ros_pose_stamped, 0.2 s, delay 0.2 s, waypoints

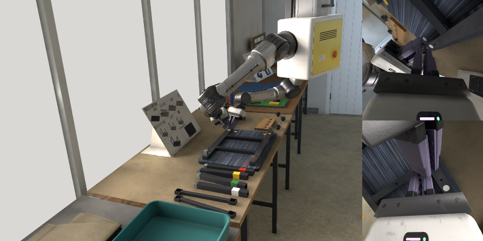R 360 189 86, 0 62 -79, 100 0 0, 9. L 368 218 110, 0 -70 -71, 69 51 -51, 8. Base. Camera -881 1548 754, 74 -59 -32, -64 -76 -8
right_pose: {position: {x: 0.3598, y: 0.1887, z: 0.0861}, orientation: {x: -0.668, y: -0.668, z: -0.230, w: 0.233}}
right_gripper: {position: 0.0086}
left_pose: {position: {x: 0.3678, y: 0.2178, z: 0.1100}, orientation: {x: 0.347, y: 0.857, z: -0.354, w: 0.142}}
left_gripper: {position: 0.0076}
base: {forward: 0.0000, left: 0.0000, turn_left: 0.000}

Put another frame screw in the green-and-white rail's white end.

right_pose: {position: {x: 0.3597, y: 0.1817, z: 0.0861}, orientation: {x: -0.669, y: -0.667, z: -0.230, w: 0.233}}
right_gripper: {position: 0.0164}
left_pose: {position: {x: 0.3667, y: 0.2246, z: 0.1121}, orientation: {x: 0.348, y: 0.856, z: -0.354, w: 0.145}}
left_gripper: {position: 0.0001}
base: {forward: 0.0000, left: -0.0001, turn_left: 0.000}
